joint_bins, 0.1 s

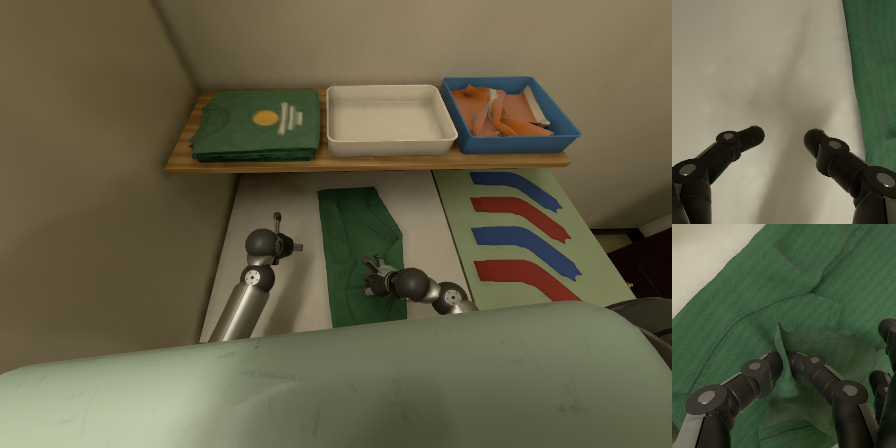R joints -28 19 -9 124 -41 -60 103, 340 -140 861, 36 25 -90, 73 -68 10, 0, tips 0 -9 145, 23 78 145, 0 6 148, -23 78 145. L joints -8 7 -24 114 16 -79 88, 473 120 891, 41 -7 -91, -18 -98 -1, 30, tips 0 25 145, 23 -103 129, 0 -23 146, -23 -102 129. Torso joints 885. Base. Head -6 59. Camera 120 -8 1597, 51 -6 -86, -11 -99 0

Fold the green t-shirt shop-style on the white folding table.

129 128 124 127 135 125 124 0 128 128 128 128 128 128 128 128 128 128 128 128 128 128 128 128 128 128 128 61 128 128 128 128 128 128 128 128 128 128 128 128 128 128 128 128 128 128
